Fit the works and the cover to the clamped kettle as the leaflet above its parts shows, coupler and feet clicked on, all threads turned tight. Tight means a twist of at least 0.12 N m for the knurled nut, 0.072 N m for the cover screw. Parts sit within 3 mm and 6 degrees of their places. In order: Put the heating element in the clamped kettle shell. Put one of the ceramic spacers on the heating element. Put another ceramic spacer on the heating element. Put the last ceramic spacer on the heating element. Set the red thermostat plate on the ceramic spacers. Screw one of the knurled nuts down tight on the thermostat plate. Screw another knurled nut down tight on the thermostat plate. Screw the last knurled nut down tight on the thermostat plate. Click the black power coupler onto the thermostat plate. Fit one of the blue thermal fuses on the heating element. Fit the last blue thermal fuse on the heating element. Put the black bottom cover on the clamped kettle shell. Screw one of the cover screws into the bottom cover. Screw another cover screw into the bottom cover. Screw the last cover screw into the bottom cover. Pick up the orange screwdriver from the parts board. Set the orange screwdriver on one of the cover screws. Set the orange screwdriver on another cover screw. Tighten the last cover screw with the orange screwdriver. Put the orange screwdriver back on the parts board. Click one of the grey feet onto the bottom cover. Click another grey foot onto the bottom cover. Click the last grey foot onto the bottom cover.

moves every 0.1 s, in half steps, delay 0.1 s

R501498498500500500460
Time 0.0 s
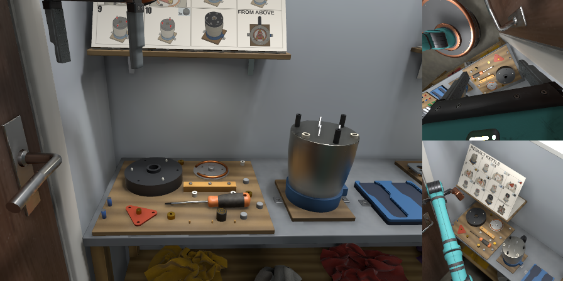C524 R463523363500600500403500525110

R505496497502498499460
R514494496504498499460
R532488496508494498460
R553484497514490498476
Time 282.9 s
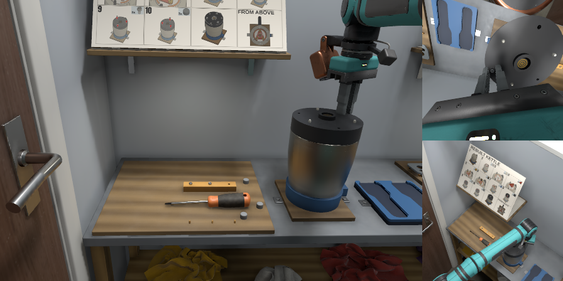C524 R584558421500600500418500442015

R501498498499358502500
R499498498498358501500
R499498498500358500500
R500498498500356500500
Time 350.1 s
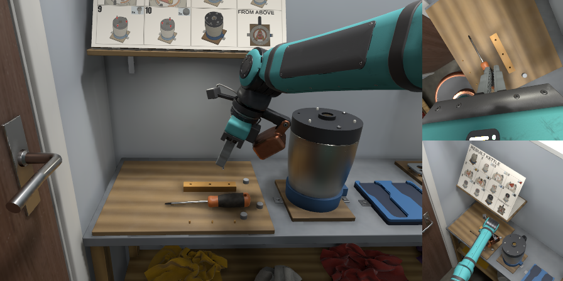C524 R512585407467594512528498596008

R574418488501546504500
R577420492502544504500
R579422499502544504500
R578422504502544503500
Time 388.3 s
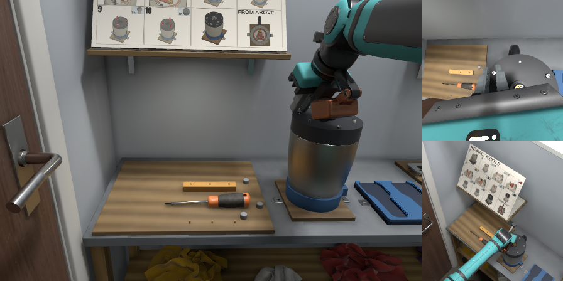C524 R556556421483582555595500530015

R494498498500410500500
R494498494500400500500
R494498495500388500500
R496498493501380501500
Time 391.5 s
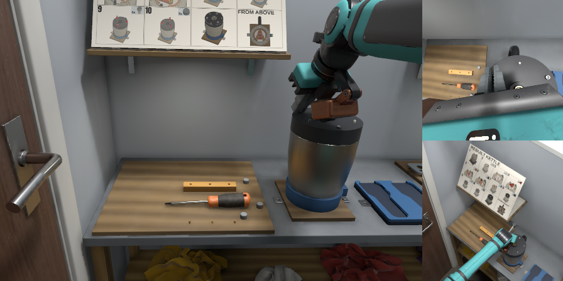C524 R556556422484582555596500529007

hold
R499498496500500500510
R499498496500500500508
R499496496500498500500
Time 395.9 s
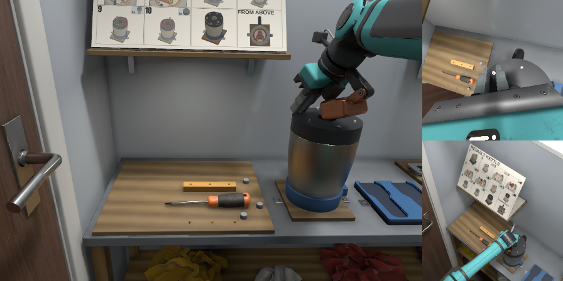C524 R556556421470582549585500553016

R495498493500384500500
R496500493498376501500
R497498492498370501500
R498498490498368501500
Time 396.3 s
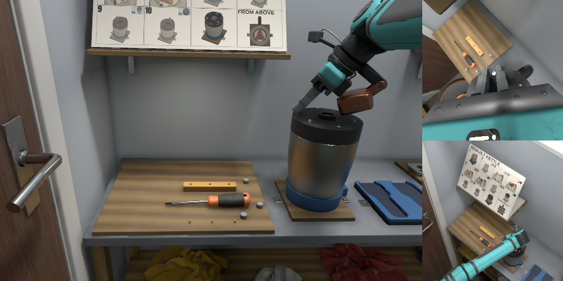C524 R555556420447582521537499593016

R500498490500368500500
R502498488500372500500
R502498490498388500500
R503498493497410501485
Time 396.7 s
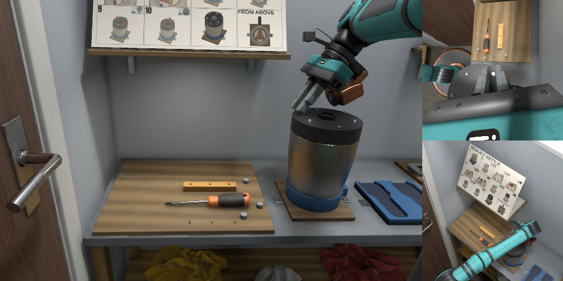C524 R555556419447582480463499593016

R501498494497444501500
R501498496
R500498497500492500500
R499498499500506500500
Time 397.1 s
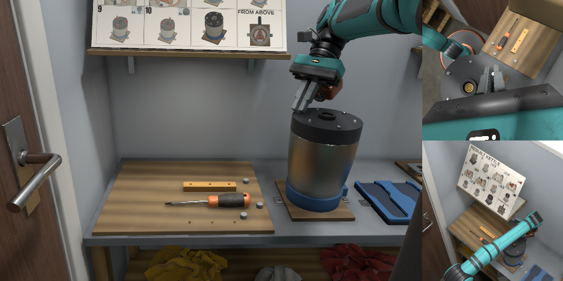C524 R555556418459582459429500571008

R497498500501544499500
R497498503501586499500
R496498504501620499500
R498498506500632500500
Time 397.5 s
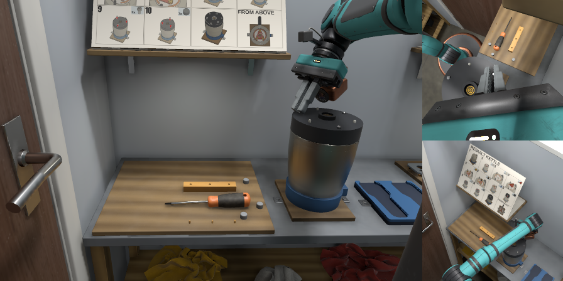C524 R555556418453582468444500583008

R499498506498636499500
R501498506498636500500
R502498504498634500500
R503498504498628502500
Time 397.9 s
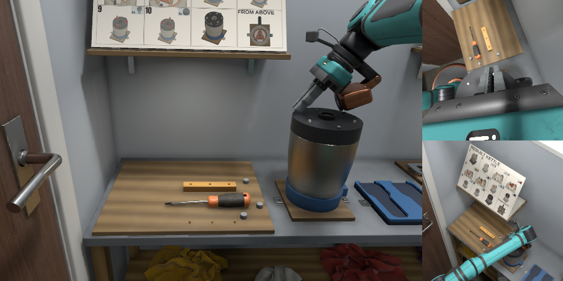C524 R555556420444582511517499598008

R503498503499618503500
R504498500498606504500
R504498499497594503500
R504498498497576503500
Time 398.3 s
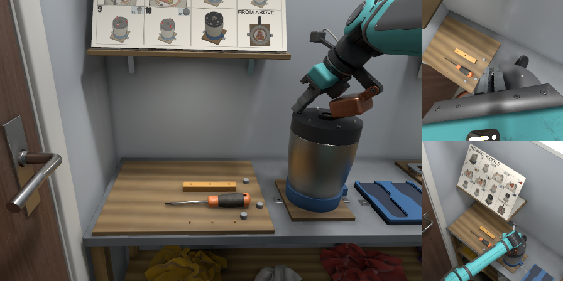C524 R556557421465582545577498564008

R502498497499558502500
R500496496499536502500
hold
R499496496499506502500
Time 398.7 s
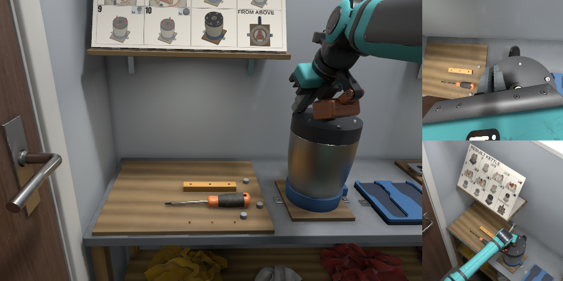C524 R556557421483582555595499530008

hold
hold
R499496496499500502510
R499496496499500502507
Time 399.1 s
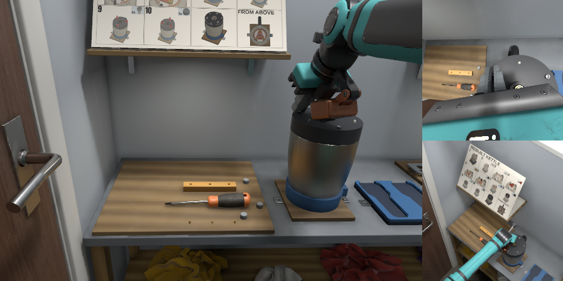C524 R556557422484582555596499528008

R499498496500498500500
R499500498500478500500
R497500497500450500500
R495498496500426500500
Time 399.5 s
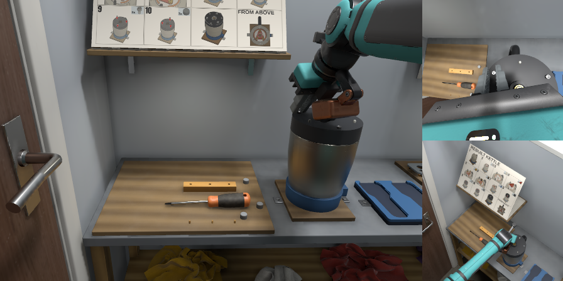C524 R556556421481582554594500533015

R494498498500410500500
R493498496500400500500
R495498494500388500500
R496498493500380500500
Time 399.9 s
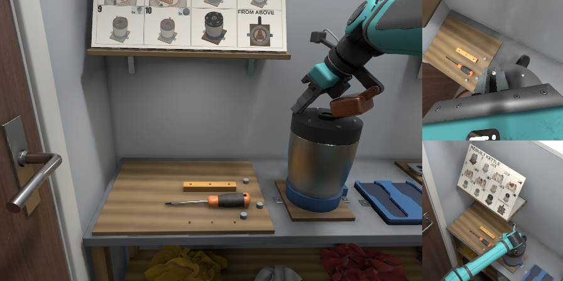C524 R555556420457582538566500575015

R496498491500372500500
R497498490498370501500
R499498490498370501500
R501498490498370500500
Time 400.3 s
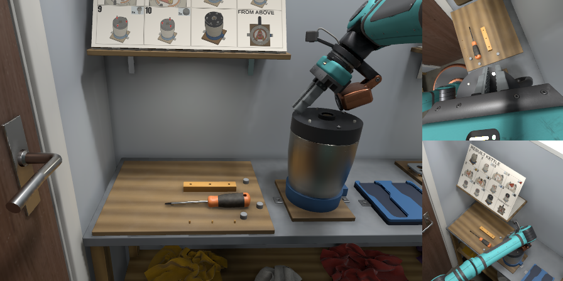C524 R555556419443582500500500600015

R503500490498380500500
R503500490498396501500
R502498492499426502485
R502498494499458502500
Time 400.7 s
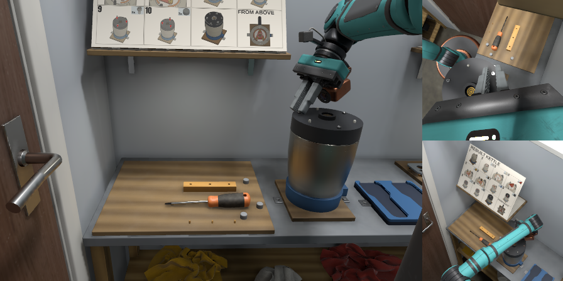C524 R555557418455582465438500579015

hold
hold
R499498499501522499500
R496498501501566499500
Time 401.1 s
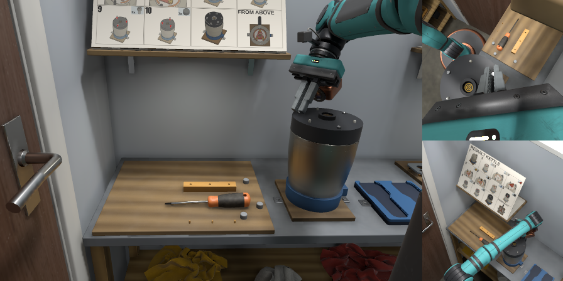C524 R555557418459582459429500570008

R496498504501606499500
R496498505500628500500
R499498506498634499500
R500498506497636501500
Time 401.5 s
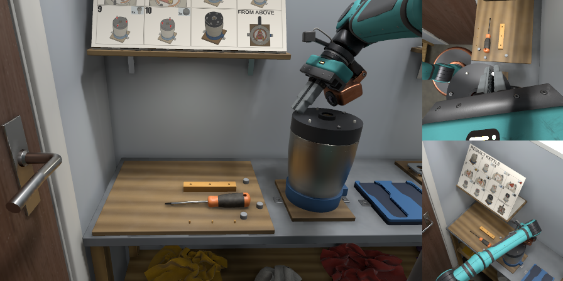C524 R555557419444582489478499598008

R501498506498636502500
R502498504498632502500
R505498503498624501500
R505498502498612501500
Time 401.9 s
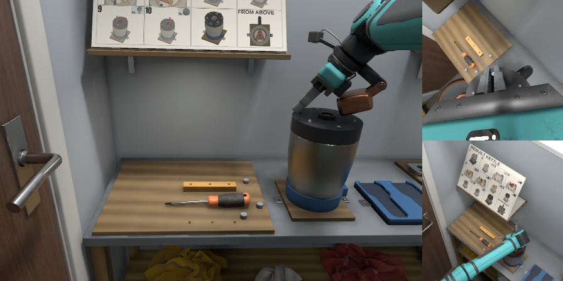C524 R555557421452582531553499585008

R504498499498600501500
R504496499500586503500
R502496497500568503500
R502496496498548504510
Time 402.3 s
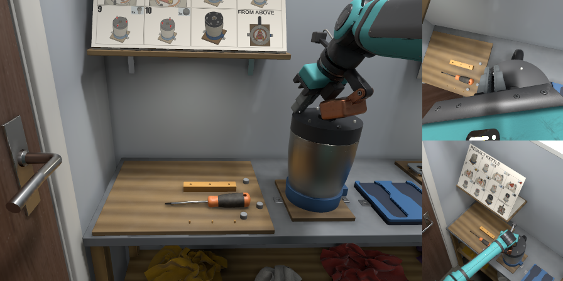C524 R556557421476582552590498543008

R500496496498526504507
hold
hold
R498500499500490500500
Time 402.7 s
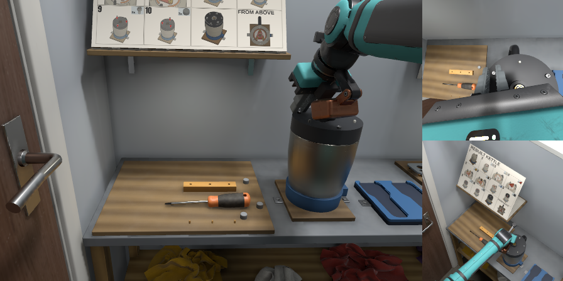C524 R556556421484582555596500528015

R498500499500464500500
R497500497500438500500
R495498496500418500500
R494498495500404500500
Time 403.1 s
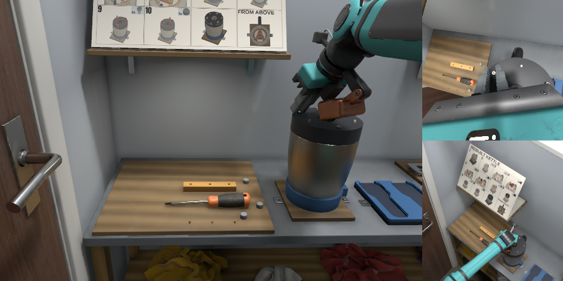C524 R556557421472582550588500548015

R494498494500394500500
R495498493500384500500
R496498493500376500500
R498498492500372500500
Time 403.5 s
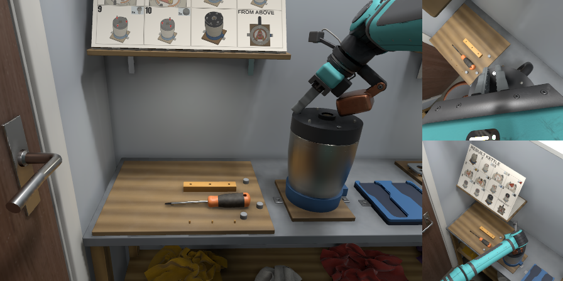C524 R555556420449582526545500590015

R498498490500370500500
R500498490498370500500
R502498488498372500500
R502498490498388502500
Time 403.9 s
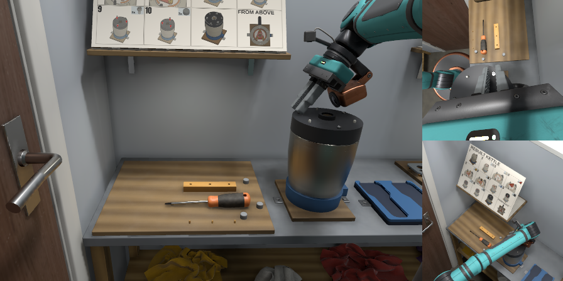C524 R555556419445582485473499596015

R503498493497408501485
R501498494499442502500
hold
R500498497
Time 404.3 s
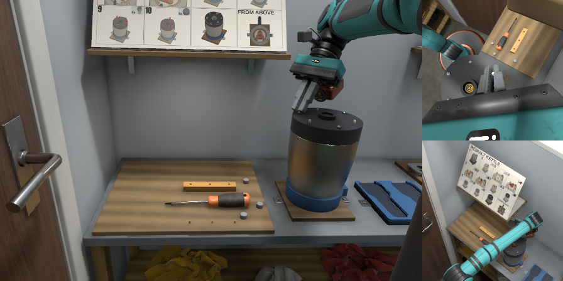C524 R555556418459582459430500571008

R499498499501506499500
R497498500501544499500
R496498501501586499500
R496498504500622500500
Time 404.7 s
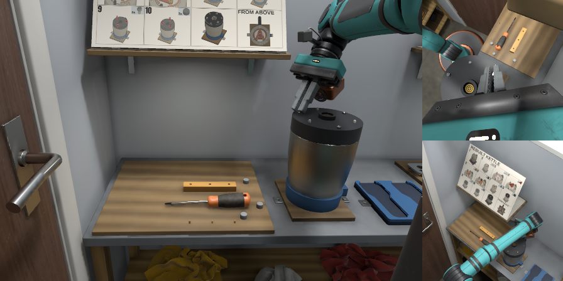C524 R555556418455582464437500578007

R497498505498634499500
R499498506497638501500
R501498506496636499500
R502500506498634502500
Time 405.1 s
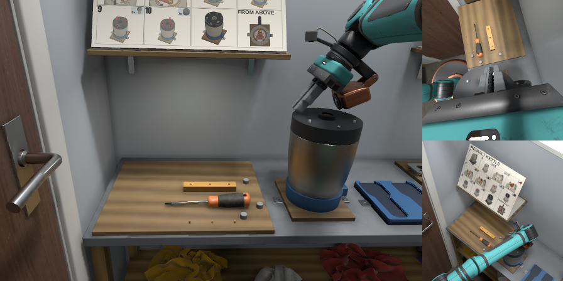C524 R555556420443582506508498600007

R505500503496628501500
R507500502496618501500
R509500499497606502500
R507500496497594503500
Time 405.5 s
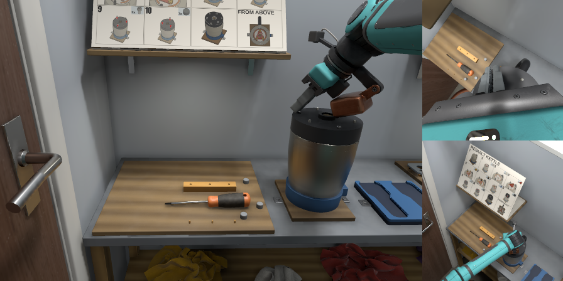C524 R555556422461582543572498569003

R508500494497578503500
R507500493496558502500
R505502489496536500500
hold
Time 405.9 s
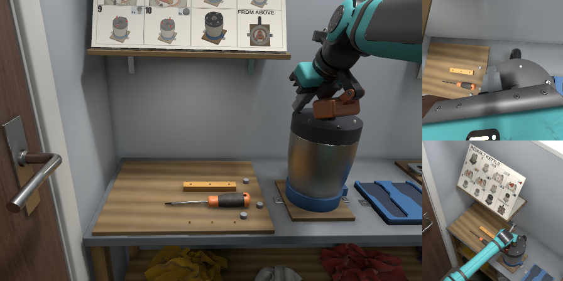C524 R556556422481581556595500533000

R502504492496506499500
hold
R501498498500500500500
hold
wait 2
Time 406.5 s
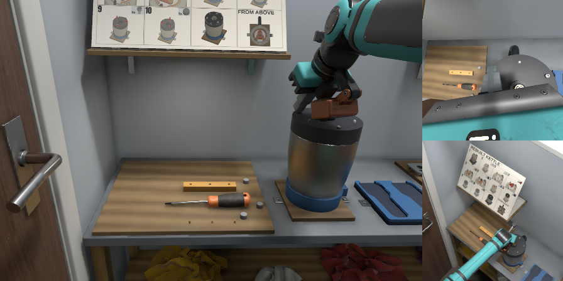C524 R556556421484581556596500528000

hold
R499498498500500500515
hold
R501500498
hold
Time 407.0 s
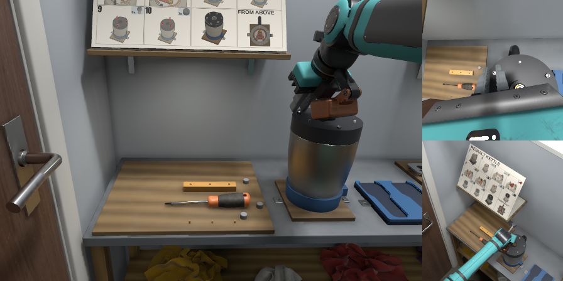C524 R556556421484581556596500528015

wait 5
R500500500
hold
hold
hold
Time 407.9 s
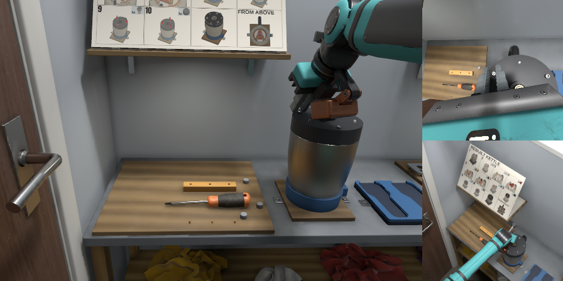C524 R556556421484581556596500528015

R499496498
R499490498500498500500
R497484495498494499500
R495478490497484497500
R489476482493474496500
R483480475492460493500
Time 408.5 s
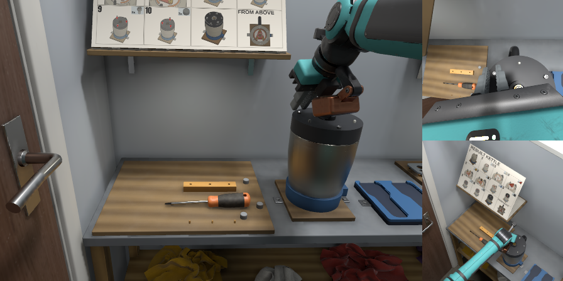C524 R556554421483582555595500531015

R477488470488450491527
R471496466488440488500
R468502463486436488500
R467504459487434487500
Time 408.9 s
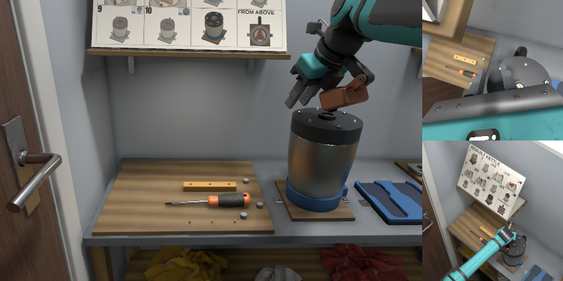C524 R553552417474586544584498554042

R466506460488434486500
R465512461490432485500
R466514463491432484500
R468520464494430485500
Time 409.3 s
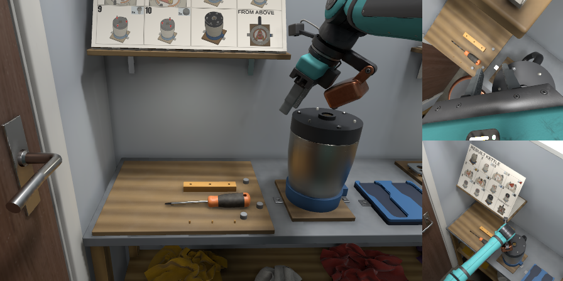C524 R547553410468591527557496582042

R469522465496432484500
R472526464496430485500
R473526467497432484500
R473528469499430484500
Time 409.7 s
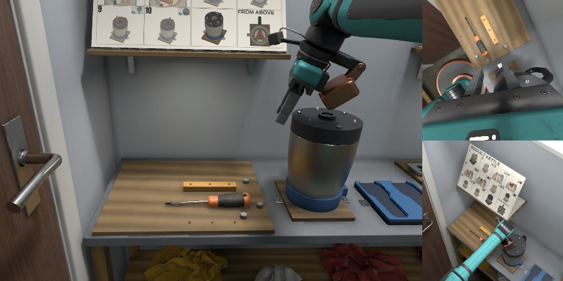C524 R542557405469594511520495598042

R475528470500432484500
R474530470502432482500
R473530471504432482500
R471532472508432483500
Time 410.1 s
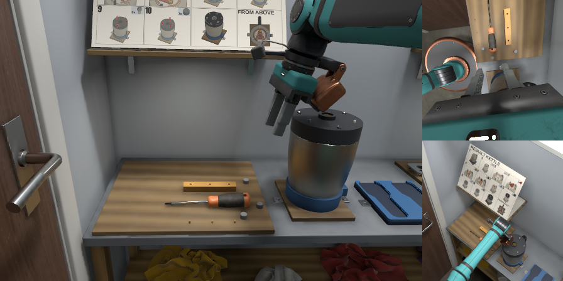C524 R538562400476597500480496598042

R469532471509432484500
R468534473511432485500
R469536474512432486500
R470540479514432488500
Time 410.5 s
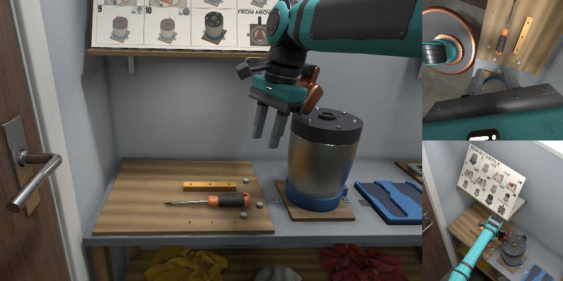C524 R532568395487599497443495582042

R472540487512430489500
R472540496513430490500
R472538506512432493500
R475536513513432494500
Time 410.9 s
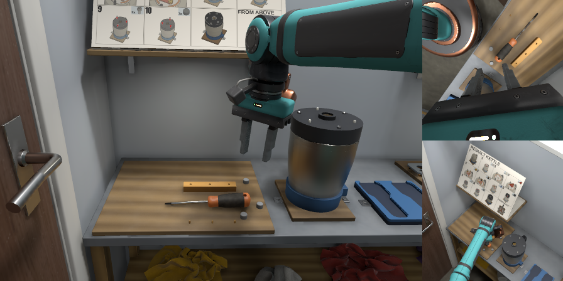C524 R528575393495600500415495552042

R476534514513432496500
R480532514513432495500
R479528514514432497500
R480526513514432498500
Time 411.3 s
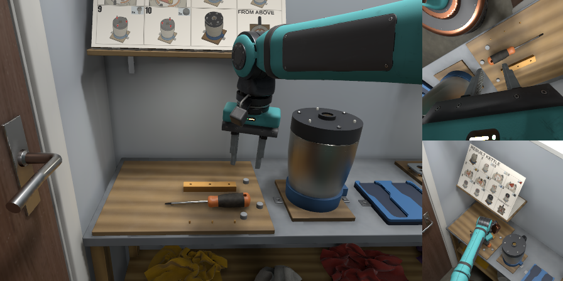C524 R524581396497600506401496515042

R481526513514432501500
R479526511514432503500
R480524511512430502500
R480522507512430503500
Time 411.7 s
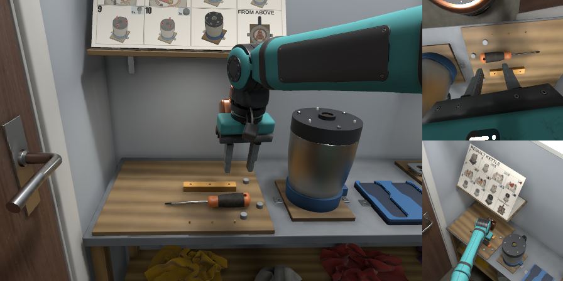C524 R520586398494599512403497475042

R481520506511430504500
R479520506511432505500
R480520506508432505500
R478522506508430506500
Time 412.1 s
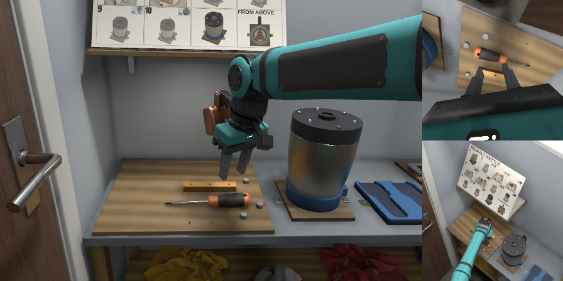C524 R517590399487598515421498439042

R478524506507430507500
R477524504508430509500
R476522504507430510500
R478522501506432510500
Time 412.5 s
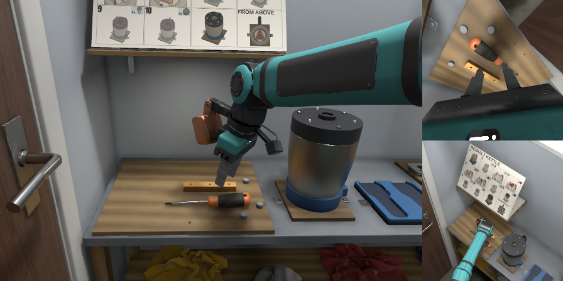C524 R513594401478597511451499413042

R478522501505436511500
R480526498503444510500
R485526495502452510500
R489524495499466506500
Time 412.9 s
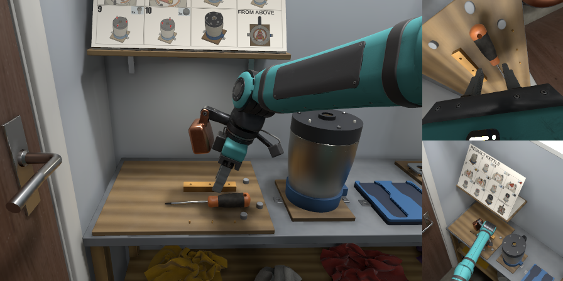C524 R509598401469595504487500401042

R494518496500478504500
R496510496500488502500
hold
hold
